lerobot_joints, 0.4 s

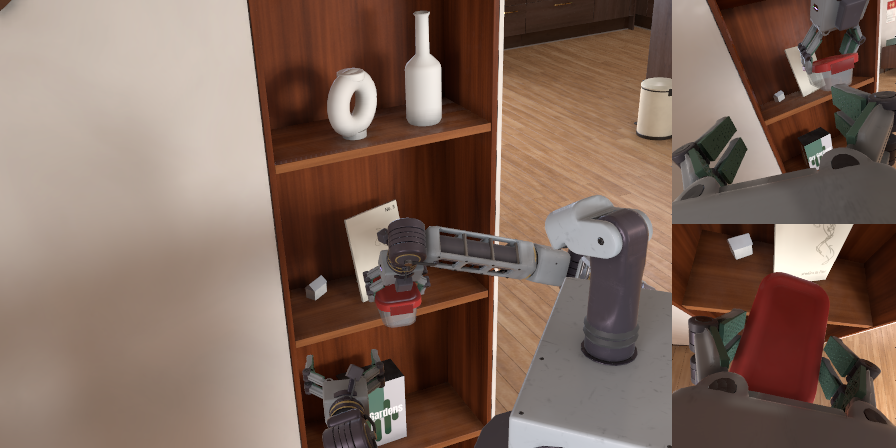R joints 20 66 -12 125 -144 109 81, 518 -481 140, 34 -51 -79, -83 -56 0, 97. L joints 22 9 -51 103 -137 20 -18, 531 -234 107, 47 -89 0, -89 -47 1, 112. Torso joints 411. Camera -49 866 1024, 41 -80 -44, -90 -43 -7
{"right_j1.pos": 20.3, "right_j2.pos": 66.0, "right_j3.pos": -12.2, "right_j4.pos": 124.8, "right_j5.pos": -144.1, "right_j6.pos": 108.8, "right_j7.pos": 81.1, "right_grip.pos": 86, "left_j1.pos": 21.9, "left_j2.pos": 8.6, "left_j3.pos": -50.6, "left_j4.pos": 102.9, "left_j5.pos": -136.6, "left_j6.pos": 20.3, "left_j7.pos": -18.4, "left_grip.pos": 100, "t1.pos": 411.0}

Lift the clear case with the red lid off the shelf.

{"right_j1.pos": 37.9, "right_j2.pos": 59.3, "right_j3.pos": -29.3, "right_j4.pos": 121.4, "right_j5.pos": -146.4, "right_j6.pos": 115.9, "right_j7.pos": 86.5, "right_grip.pos": 76, "left_j1.pos": 21.9, "left_j2.pos": 8.5, "left_j3.pos": -50.5, "left_j4.pos": 103.0, "left_j5.pos": -136.8, "left_j6.pos": 20.5, "left_j7.pos": -18.4, "left_grip.pos": 100, "t1.pos": 410.1}
